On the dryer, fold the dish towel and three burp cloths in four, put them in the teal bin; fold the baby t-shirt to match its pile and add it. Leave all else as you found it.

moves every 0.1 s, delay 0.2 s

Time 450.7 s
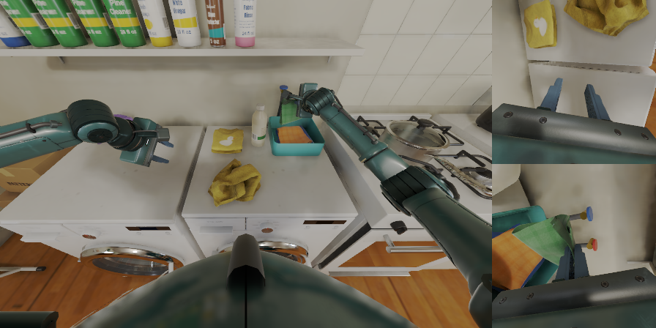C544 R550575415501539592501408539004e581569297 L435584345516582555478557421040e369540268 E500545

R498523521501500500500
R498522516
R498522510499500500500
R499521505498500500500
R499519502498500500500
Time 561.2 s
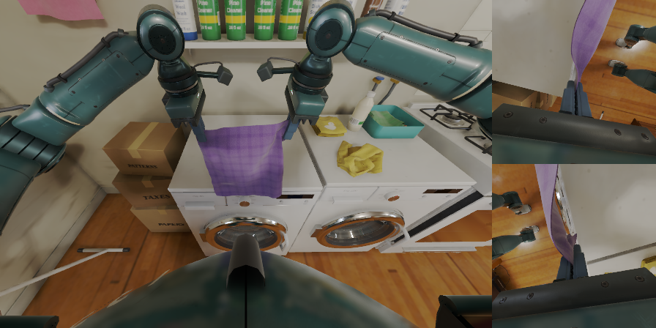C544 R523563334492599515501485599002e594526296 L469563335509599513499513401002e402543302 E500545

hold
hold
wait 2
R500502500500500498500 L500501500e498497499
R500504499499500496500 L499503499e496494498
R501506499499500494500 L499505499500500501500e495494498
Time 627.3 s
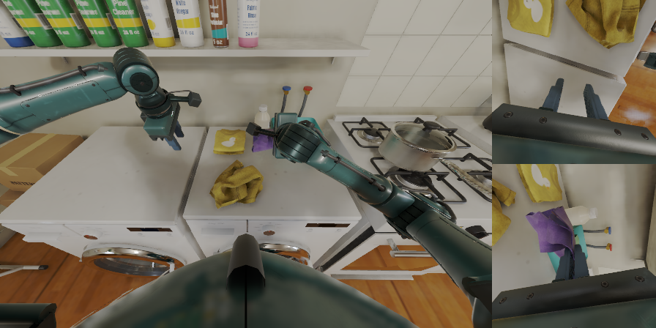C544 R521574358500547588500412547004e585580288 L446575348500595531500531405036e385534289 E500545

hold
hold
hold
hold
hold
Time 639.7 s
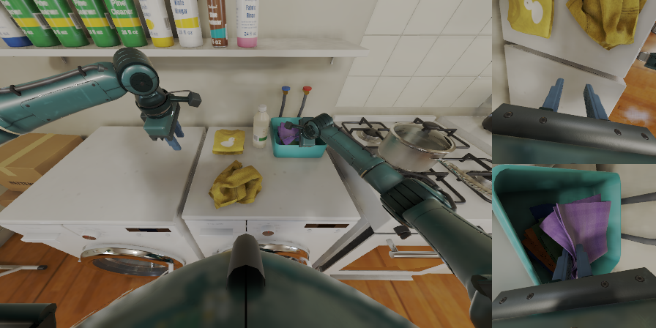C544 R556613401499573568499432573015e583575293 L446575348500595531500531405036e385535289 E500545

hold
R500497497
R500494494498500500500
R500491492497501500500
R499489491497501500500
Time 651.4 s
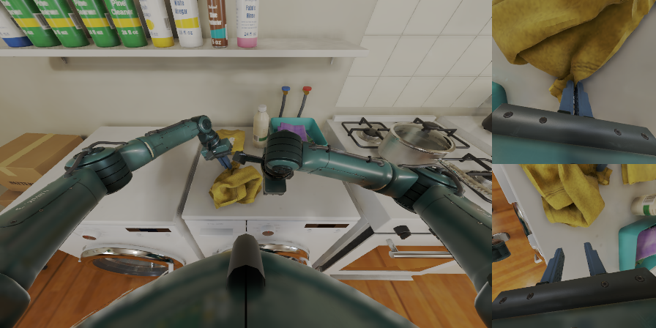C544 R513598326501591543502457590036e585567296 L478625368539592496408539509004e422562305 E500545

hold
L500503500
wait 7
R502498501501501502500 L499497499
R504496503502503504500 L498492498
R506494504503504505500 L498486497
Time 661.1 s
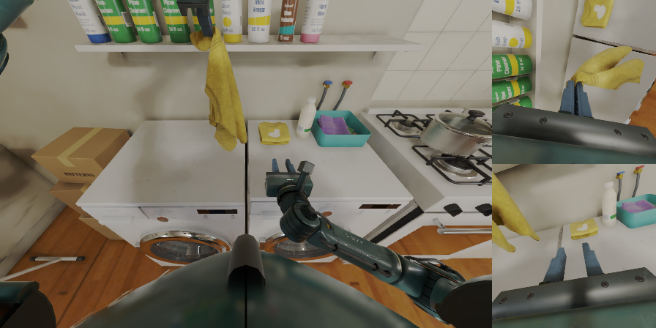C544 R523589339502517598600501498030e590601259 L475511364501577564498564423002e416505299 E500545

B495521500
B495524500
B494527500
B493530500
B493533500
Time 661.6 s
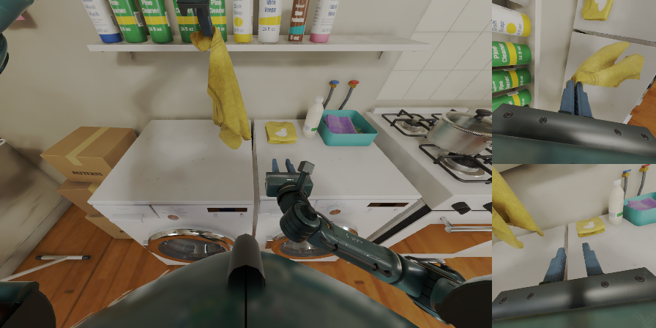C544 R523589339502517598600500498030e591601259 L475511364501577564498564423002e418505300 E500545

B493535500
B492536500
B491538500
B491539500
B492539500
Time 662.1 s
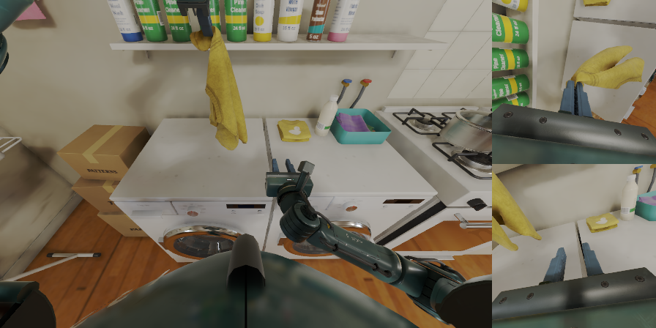C544 R523589339502517598600500498030e592601259 L475511364501577564498564423002e418505300 E500545

B492539500
B492538500
B492537500
B492536500
B492534500
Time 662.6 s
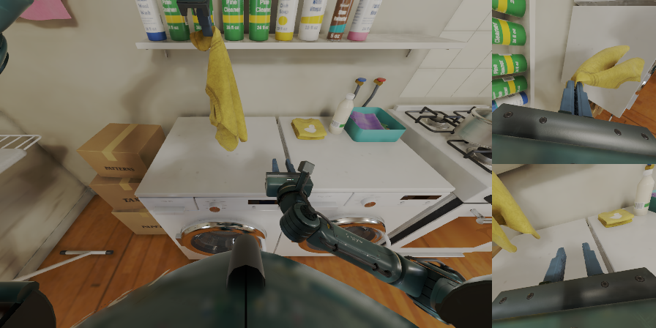C544 R523589339502517598600500498030e592601259 L475511364501577564498564423002e418505300 E500545

B493531500
B494528500
B495525500
B495522500
B496518500
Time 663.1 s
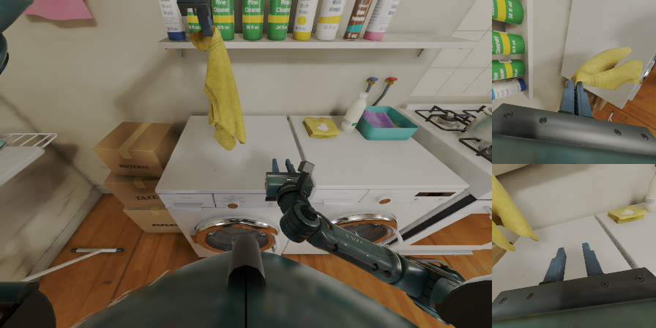C544 R523589339502517598600500498030e590601259 L475511364501577564498564423002e416505300 E500545

B497514500
B498510500
B498506500
hold
hold
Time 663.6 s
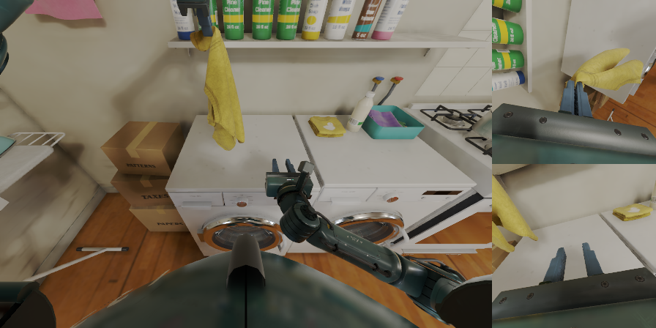C544 R523589339502517598600500498030e590601259 L475511364501577564498564423002e416505299 E500545

hold
hold
hold
hold
hold
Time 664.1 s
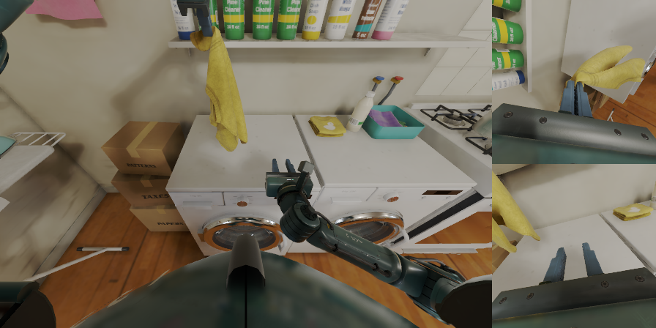C544 R523589339502517598600500498030e590601259 L475511364501577564498564423002e416505299 E500545

hold
hold
hold
hold
hold
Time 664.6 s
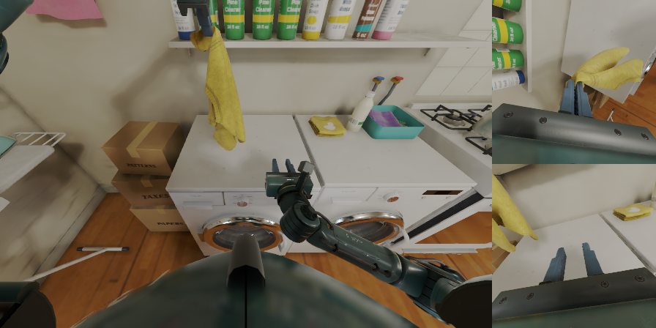C544 R523589339502517598600500498030e590601259 L475511364501577564498564423002e416505299 E500545

hold
hold
hold
hold
hold
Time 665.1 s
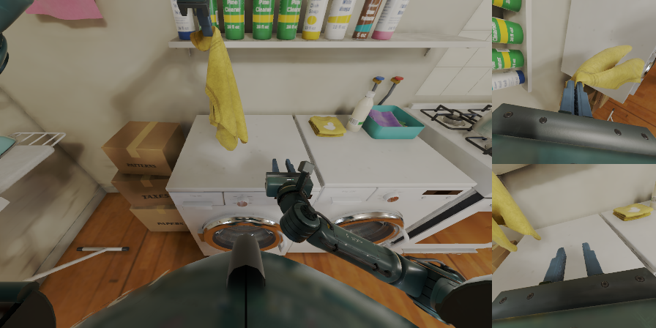C544 R523589339502517598600500498030e590601259 L475511364501577564498564423002e416505299 E500545

hold
hold
hold
hold
hold
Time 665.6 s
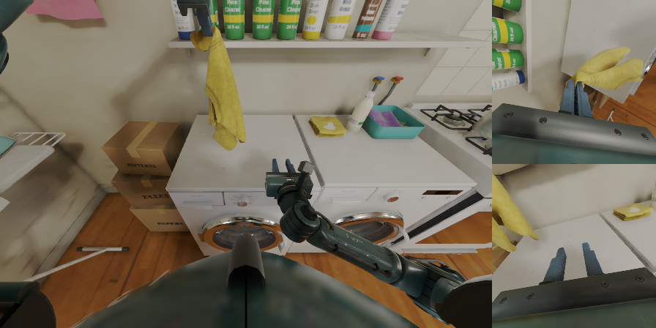C544 R523589339502517598600500498030e590601259 L475511364501577564498564423002e416505299 E500545

hold
hold
hold
hold
hold
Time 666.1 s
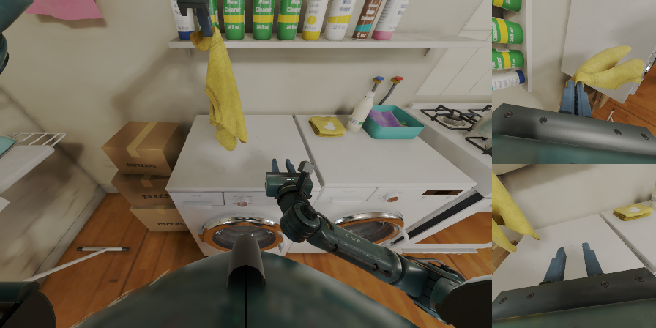C544 R523589339502517598600500498030e590601259 L475511364501577564498564423002e416505299 E500545

hold
hold
hold
hold
hold
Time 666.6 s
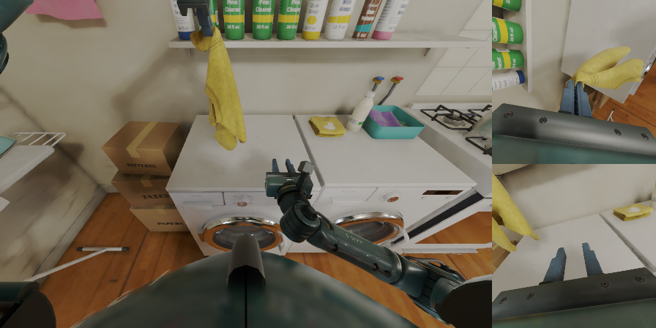C544 R523589339502517598600500498030e590601259 L475511364501577564498564423002e416505299 E500545

hold
R494498500500498500500
R486495501500495500500
R479493501501492500500
R475491501501491500503
R472490501501490500500
R470490501501489500500e493496515
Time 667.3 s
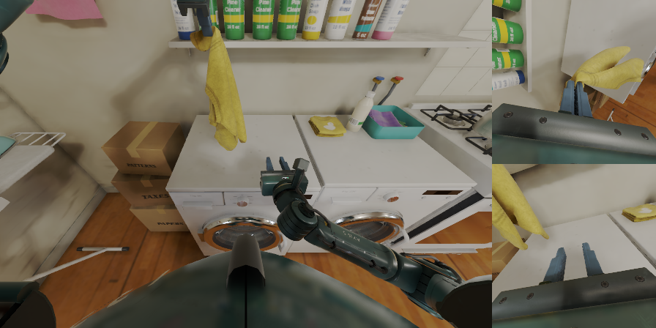C544 R517587339494517598600500506030e588601261 L475511364501577564498564423002e416505299 E500545

R469489501501488500500
R469489502501488500500
R471490501501489500500
R473491500501490500500
R478492500501492500500
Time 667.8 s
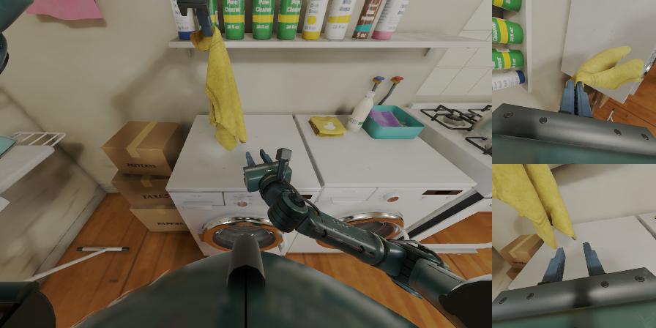C544 R501582340474515596597500526033e584599268 L475511364501577564498564423002e416505299 E500545

R484494501500494500500
R491497501500497500500
R497499500
hold
hold
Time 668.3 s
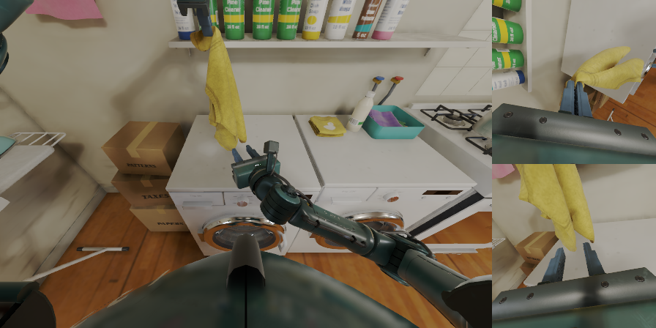C544 R492578341465514592593500536033e580598273 L475511364501577564498564423002e416505299 E500545

R501500502500497501500e509494502
R501501504501494501500
R502501506501491501500
R501501507501489501503
R501500508501488501500
R501501509502487501500
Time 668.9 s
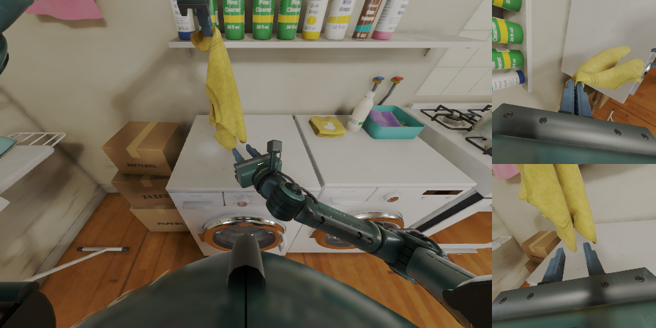C544 R493579342457513589590500543033e585595273 L475511364501577564498564423002e416505299 E500545

R502501509502485501500
R503501509501485501500
R502501509501486501500
R502501509502486501500
R502500508502487501500
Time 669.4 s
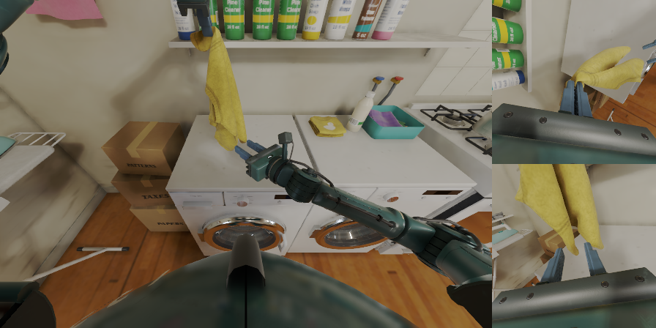C544 R493580347436510576577500564036e596586274 L475511364501577564498564423002e416505299 E500545

R502500507501488501500
R502501505500490501500
R502500504501493501500
R501500502501496501500
hold
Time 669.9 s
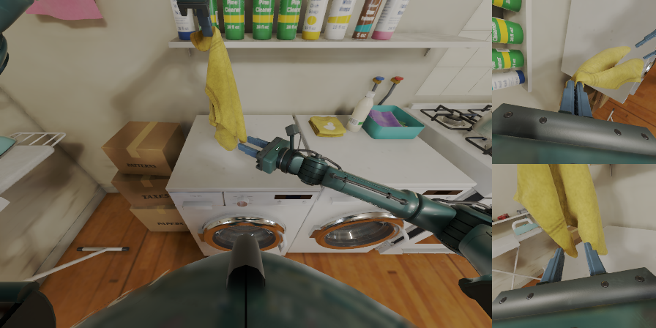C544 R495580351421507561561500579036e602576278 L475511364501577564498564423002e416505299 E500545

hold
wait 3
R499500500
hold
hold
hold
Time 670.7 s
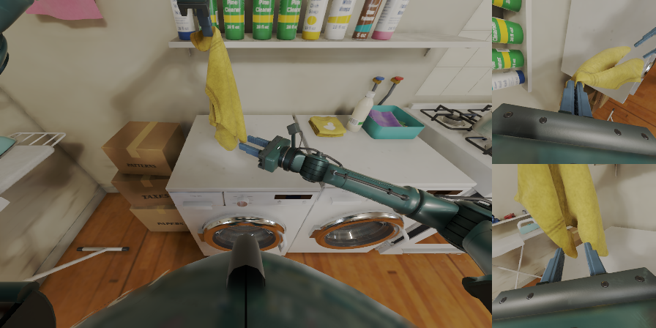C544 R495580351419506558558500582036e603574279 L475511364501577564498564423002e416505299 E500545

R499501498
R498502496
R496502495499500499500
R495503494
R495503493
R494503494500501500500
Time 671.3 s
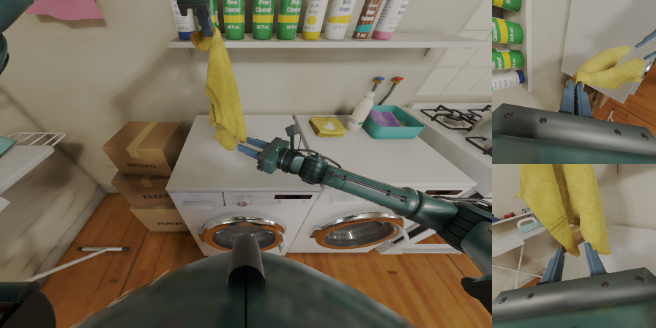C544 R494581350419507558558500582036e603575278 L475511364501577564498564423002e416505299 E500545

R493503498
R491503503
R490502506
R490501506500500500497
R491501505
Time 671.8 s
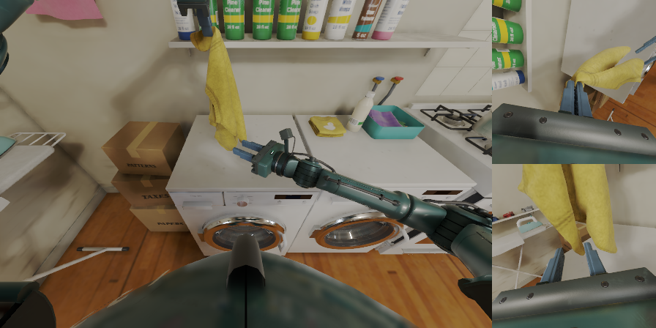C544 R490583349419507558559500581036e600578279 L475511364501577564498564423002e416505299 E500545

R492501505
R493500505
R493500505
R495500504
R496500502
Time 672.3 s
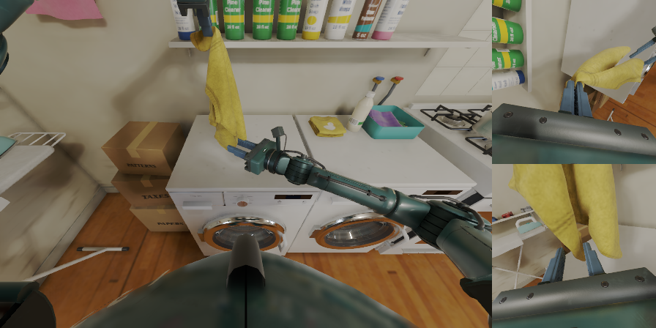C544 R485583352419507558559500581033e596579282 L475511364501577564498564423002e416505299 E500545

R498500501
hold
hold
R500500501500500500490
R499500501500500500481
R498500501
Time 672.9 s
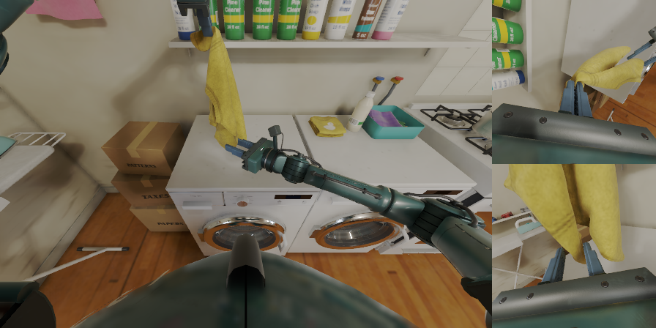C544 R484583353419507558559500581033e594579283 L475511364501577564498564423002e416505299 E500545

hold
R499500501
R500500500500499500493
R500500500500499500493
hold
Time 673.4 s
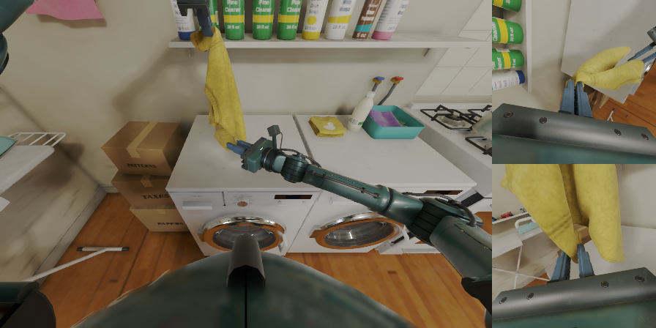C544 R483583353419507558559500581014e593579284 L475511364501577564498564423002e416505299 E500545

R500500500500501500495
hold
hold
hold
hold
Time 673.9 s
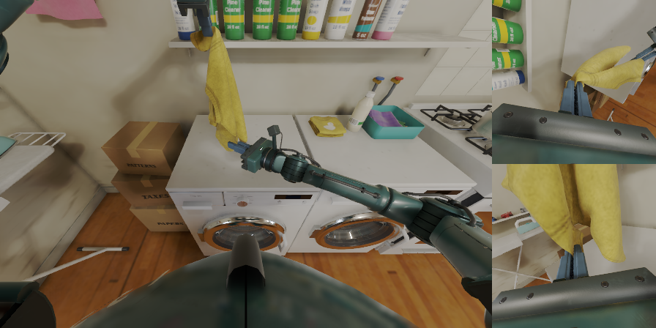C544 R483583353419507558559500581002e593579284 L475511364501577564498564423002e416505299 E500545

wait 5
R503497500501500497500 L499500500
R506494501501500495500 L498500500
R510492501501500494500 L497500500
R511492501500500493500 L497500499
R512490501501500491500 L497500499
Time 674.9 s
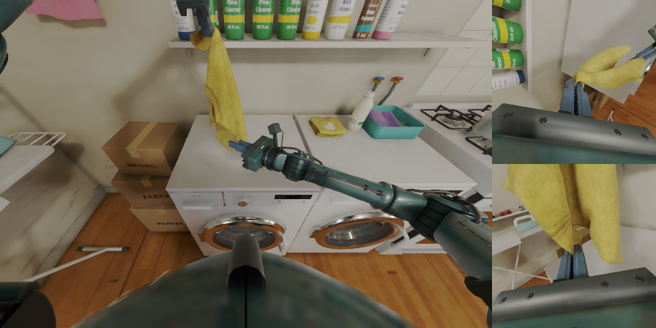C544 R484582353419510558559497581002e595576285 L475511364501577564498564423002e416505299 E500545

R513489501501501490500 L496500499501499500500
R514488501501501489500 L495500500
R516487502501501488500e511452506 L495500500
R517486502502500487500e511450503 L495500500501500499500
R519485501502500487500e508450500 L495500499
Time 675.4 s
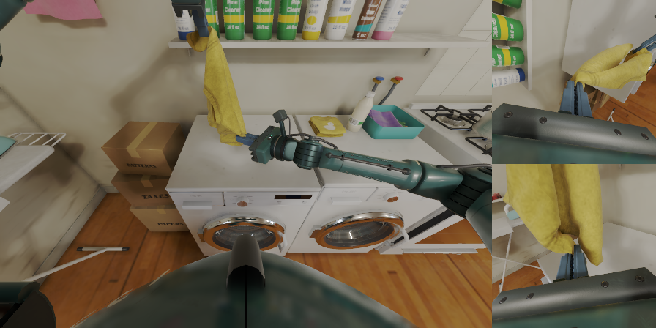C544 R491576354423522559558487580002e602558288 L473511364500576565499565424002e414506299 E500545

R519485501501501487500e506448497 L494500499e496500499
R520483502501501486500e503446495 L494500499
R520482502502501485500e500445492 L493502500501500500500
R519480503502501484500e496444490 L493503500
R519480503502501484500e492445488 L492504499501500500500
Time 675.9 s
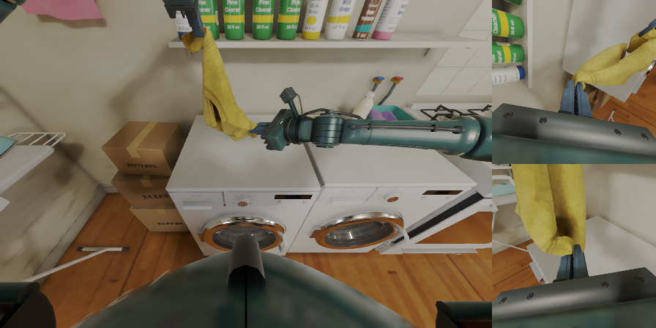C544 R501568355430538561554471579002e606532288 L470511363501576565499565424002e411506298 E500545

R520479503502501484500 L492504499501500500500
R520478503502501484500e490454483 L492505499
R520478503502502484500e494469485 L492505499501499500500
R521479503502501484500e500484488 L492505499
R521479503502501484500e503493491 L493505499501500500500
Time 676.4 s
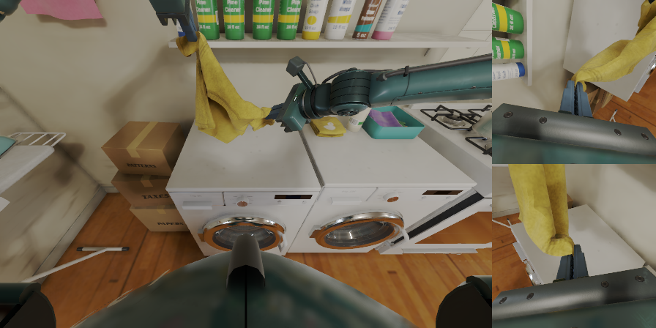C544 R512558356445554564544454577002e602504281 L466513363501575567499567425002e407508297 E500545

R518480504502501484500e500492494 L493507500
R515481505502501484500e494487495 L492508501501500500500
R512482506502501485500e490484496 L493511502502500500500
R511483506502501485500 L493513502
R510483506502501486500 L494513502
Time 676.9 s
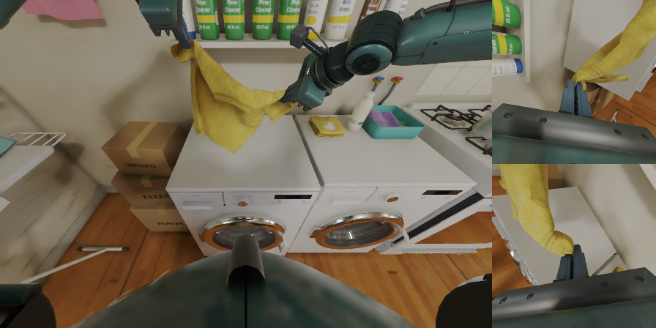C544 R522547358464565567531441575002e601498276 L462517363501573568499568427002e402511296 E500545

R509484507502501486500 L493512502501500499500
R509484506502501487500 L494511502
R508485506502501488500 L494511502501500500500
R508486505501501489500 L495510502
R508487505501501489500 L495509502
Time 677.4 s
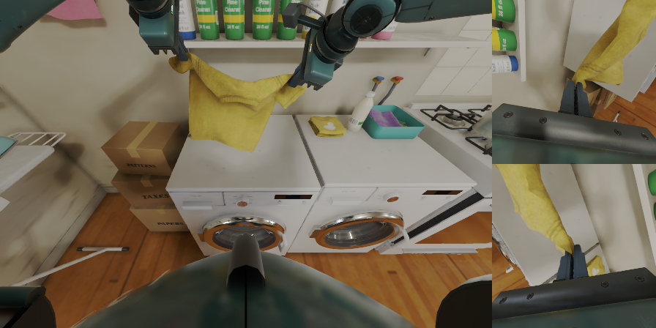C544 R528538361483570569516433572002e595491275 L459523364501572570499570428002e398515295 E500545

R507488504501500490500e490490498 L495508501
R506490504502500492500e491491497 L496507501501500500500
R505491503501500493500 L497506501
R504493503501501494500 L498505501
R502496502 L499503501
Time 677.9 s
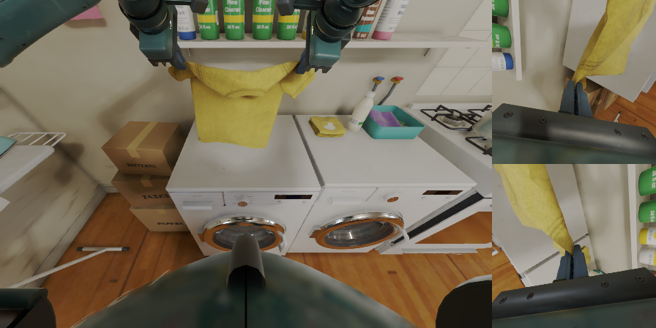C544 R532531364496571571504430571002e590486274 L456528365501571570499570429002e395518294 E500545

L499501500
hold
hold
L500500500
hold
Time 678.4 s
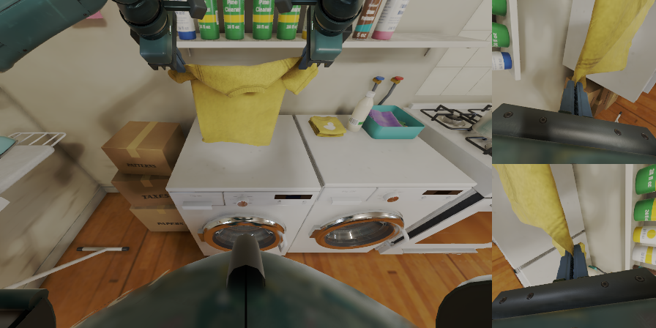C544 R533529365501570571501429570002e588485274 L455529365501571570499570429002e394519294 E500545

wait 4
Re507510507
Re512521514
Re513526516
R501500501500499499500e511526516
R501499500e509526516
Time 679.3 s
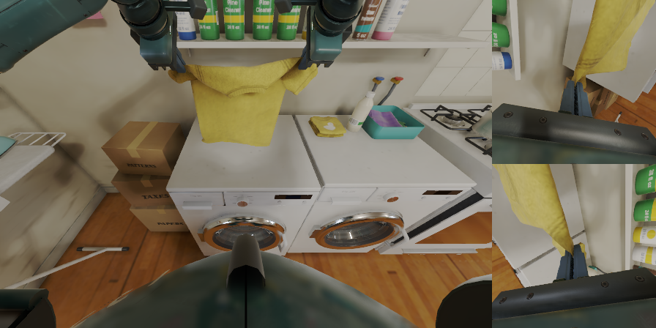C544 R533529365501570571501429570002e591489277 L455529365501571570499570429002e394519294 E500545

Re507527516
Re505527515
Re503527515
Re501527515
R500499500e500527514
